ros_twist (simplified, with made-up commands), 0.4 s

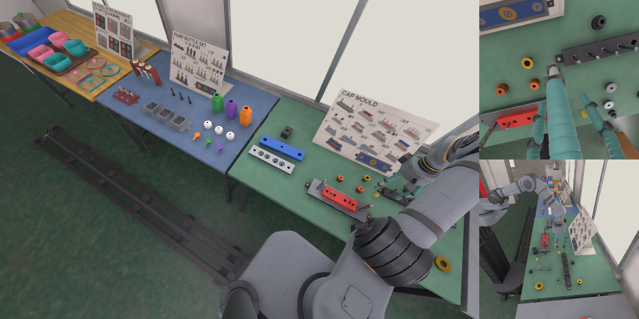R 644 -87 103, -2 0 -100, 62 -79 -1, 86. Base. Head 40 60. Camera -8 211 891, 38 32 -87, 64 -77 0

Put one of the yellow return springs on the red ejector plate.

twist: {linear: {x: 0.006, y: -0.007, z: -0.089}, angular: {x: 0.00, y: 0.00, z: 0.00}}
gripper: {position: 0.086}
cmd_vel: {linear: {x: 0.000, y: 0.000}, angular: {z: 0.000}}
head: {pan: 0.00, tilt: 0.00}
